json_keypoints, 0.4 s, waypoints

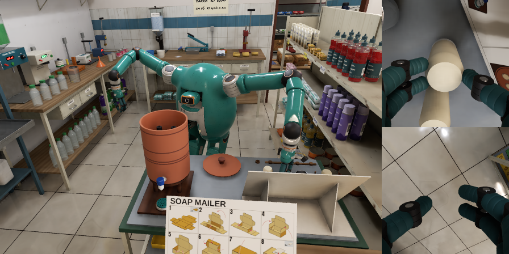R 307 -474 980, 0 0 -100, 2 100 0, 28, tips 0 -23 145, 12 22 146, -12 22 147. L 280 648 901, 1 -1 -100, 100 0 1, 34, tips 0 26 145, 12 -26 146, -12 -25 146. Base. Camera 1266 884 1666, -70 -54 -47, -60 80 -4
{"right": {"points": [307.9, -473.5, 1099.8, 307.0, -497.8, 979.8, 307.9, -449.9, 979.7], "thumb": [0.0, -23.0, 145.1], "index": [11.5, 22.1, 146.4], "middle": [-11.5, 21.9, 146.7]}, "left": {"points": [278.5, 649.1, 1021.0, 307.3, 647.7, 901.4, 252.9, 647.8, 900.6], "thumb": [0.0, 25.9, 144.9], "index": [11.5, -25.8, 146.5], "middle": [-11.5, -25.3, 146.2]}, "base": [0.0, 0.0, 0.000]}

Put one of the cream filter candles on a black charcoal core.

{"right": {"points": [308.0, -473.3, 1099.7, 307.0, -497.7, 979.8, 307.9, -449.6, 979.6], "thumb": [0.0, -23.2, 145.0], "index": [11.5, 22.2, 146.4], "middle": [-11.5, 22.3, 146.7]}, "left": {"points": [285.9, 636.9, 1058.8, 308.8, 638.0, 939.4, 269.6, 634.3, 938.4], "thumb": [0.0, 12.1, 141.0], "index": [11.5, -13.2, 142.8], "middle": [-11.5, -14.9, 143.5]}}
